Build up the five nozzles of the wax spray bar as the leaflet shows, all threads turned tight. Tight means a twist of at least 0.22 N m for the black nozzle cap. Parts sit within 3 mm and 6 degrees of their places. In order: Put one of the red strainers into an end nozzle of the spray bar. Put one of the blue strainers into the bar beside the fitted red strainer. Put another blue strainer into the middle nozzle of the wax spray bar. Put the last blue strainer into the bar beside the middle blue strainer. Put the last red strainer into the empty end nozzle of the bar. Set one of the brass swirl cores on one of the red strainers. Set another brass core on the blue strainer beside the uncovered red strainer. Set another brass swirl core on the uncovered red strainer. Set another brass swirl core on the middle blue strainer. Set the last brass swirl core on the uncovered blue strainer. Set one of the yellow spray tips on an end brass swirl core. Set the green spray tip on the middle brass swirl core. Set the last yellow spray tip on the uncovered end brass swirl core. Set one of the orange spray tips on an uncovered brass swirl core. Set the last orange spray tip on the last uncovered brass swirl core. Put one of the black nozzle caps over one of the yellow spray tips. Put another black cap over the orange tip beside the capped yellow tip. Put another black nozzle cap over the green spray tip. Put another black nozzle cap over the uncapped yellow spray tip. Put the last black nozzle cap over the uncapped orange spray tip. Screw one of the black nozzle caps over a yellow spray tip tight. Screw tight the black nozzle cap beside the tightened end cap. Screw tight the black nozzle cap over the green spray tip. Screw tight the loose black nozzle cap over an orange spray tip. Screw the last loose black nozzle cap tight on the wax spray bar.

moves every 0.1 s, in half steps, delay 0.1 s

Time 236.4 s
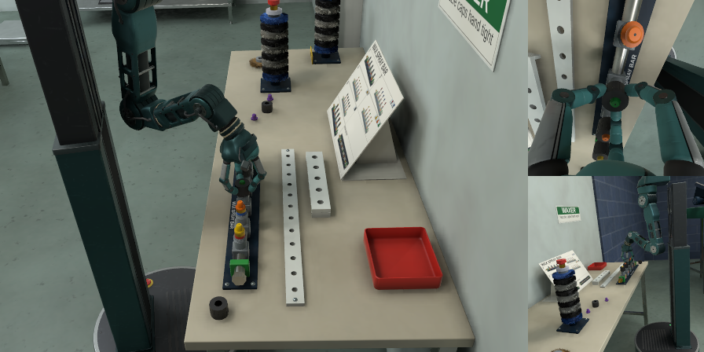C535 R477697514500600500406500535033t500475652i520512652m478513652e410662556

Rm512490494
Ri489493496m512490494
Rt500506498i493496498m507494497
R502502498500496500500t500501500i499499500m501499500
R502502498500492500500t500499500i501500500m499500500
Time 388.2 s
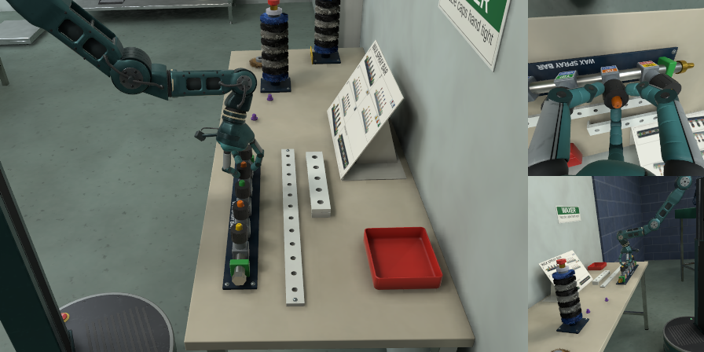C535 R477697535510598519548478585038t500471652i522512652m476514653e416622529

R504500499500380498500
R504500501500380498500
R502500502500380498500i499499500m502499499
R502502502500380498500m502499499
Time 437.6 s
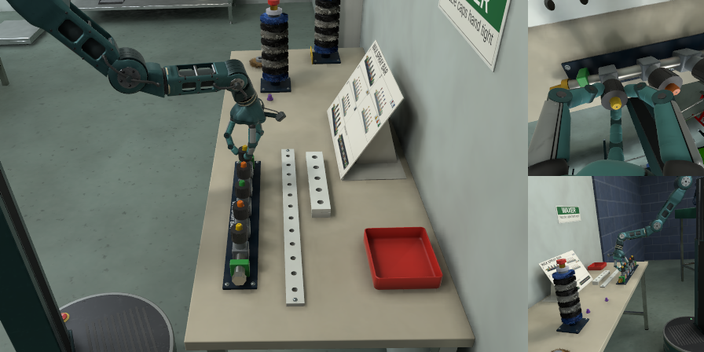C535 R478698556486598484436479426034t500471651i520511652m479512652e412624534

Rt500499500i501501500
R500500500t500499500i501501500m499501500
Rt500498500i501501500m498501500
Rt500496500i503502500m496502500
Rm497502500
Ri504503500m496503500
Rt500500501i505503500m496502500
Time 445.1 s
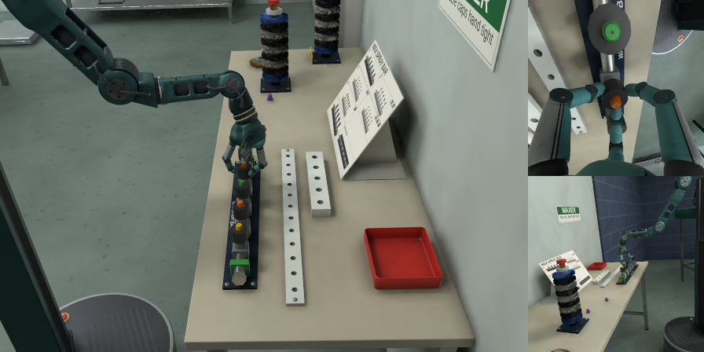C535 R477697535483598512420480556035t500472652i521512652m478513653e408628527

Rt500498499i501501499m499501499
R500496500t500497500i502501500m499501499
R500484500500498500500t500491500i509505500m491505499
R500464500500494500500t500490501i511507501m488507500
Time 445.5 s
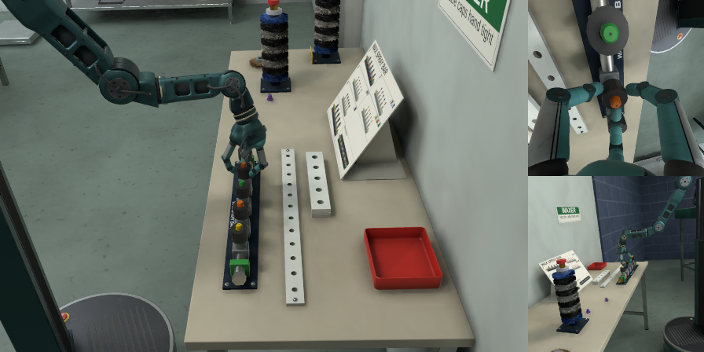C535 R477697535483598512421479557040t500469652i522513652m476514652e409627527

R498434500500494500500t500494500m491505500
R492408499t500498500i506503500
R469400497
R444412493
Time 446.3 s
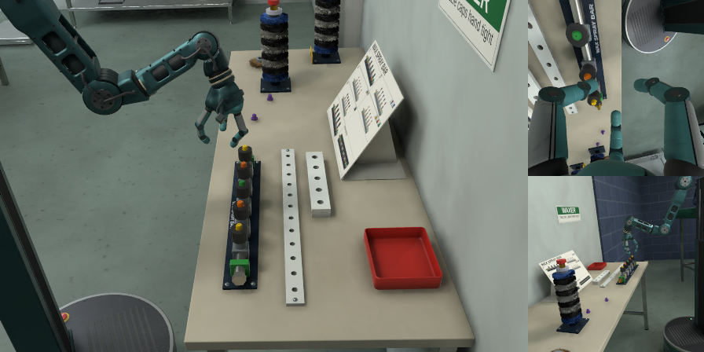C535 R463670533483598512419479555062t500461652i534520652m466520652e399633526

R485498496
R496500499
hold
hold
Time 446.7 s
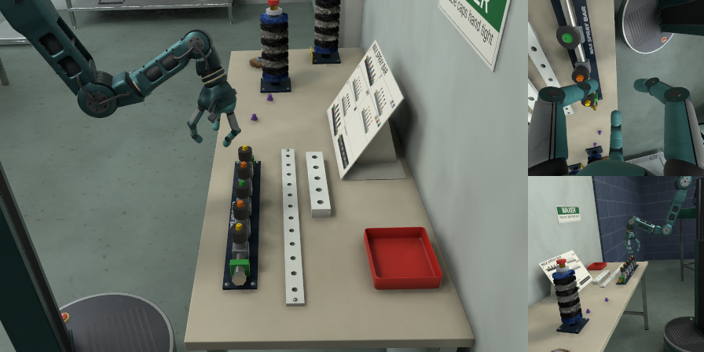C535 R460670533483598512419479555062t500461652i534520652m466520652e395635525

hold
hold
R502498500
hold
hold
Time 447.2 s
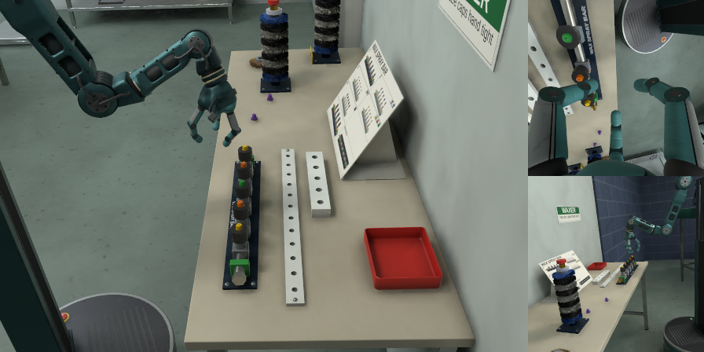C535 R460670533482598512419479555062t500461652i534520652m466520652e396634525

hold
hold
hold
R500500502
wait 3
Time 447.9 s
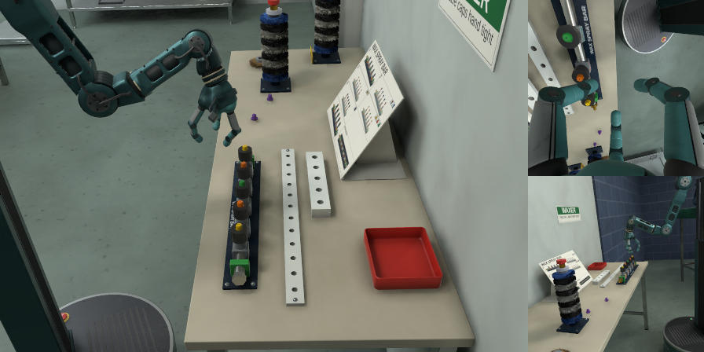C535 R460670533482598512419479555062t500461652i534520652m466520652e396634525

hold
hold
hold
hold
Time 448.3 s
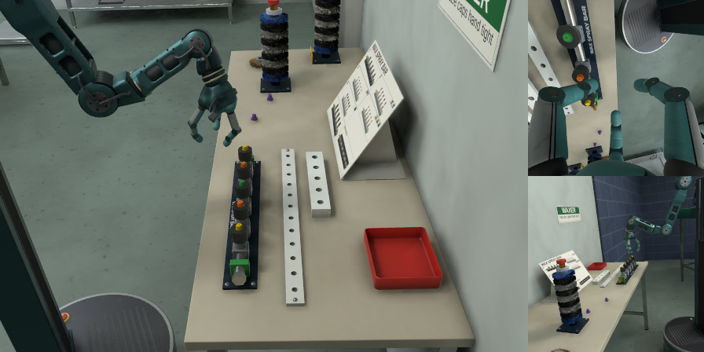C535 R460670533482598512419479555062t500461652i534520652m466520652e396634525

hold
hold
hold
hold
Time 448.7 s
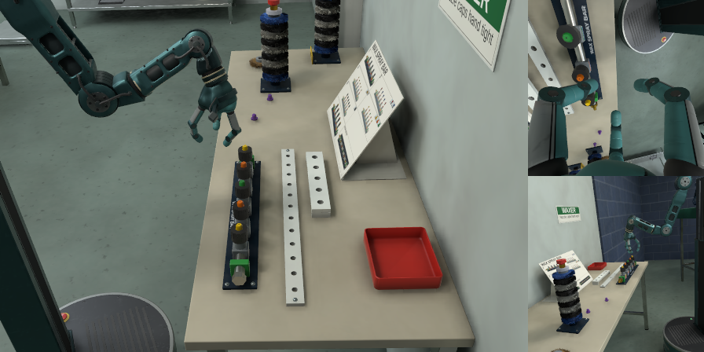C535 R460670533482598512419479555062t500461652i534520652m466520652e396634525

done
